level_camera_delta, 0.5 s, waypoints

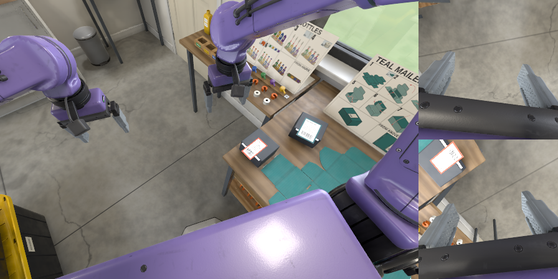R 49 403 356, 0 100 0, -96 0 -30, 94. L -276 403 257, 0 100 0, -95 0 -30, 94. Base. Head -17 60. Camera 736, 0 87 50, 100 0 0

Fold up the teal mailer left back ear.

R502500498500500500500 L502500498500500500500 B500500323
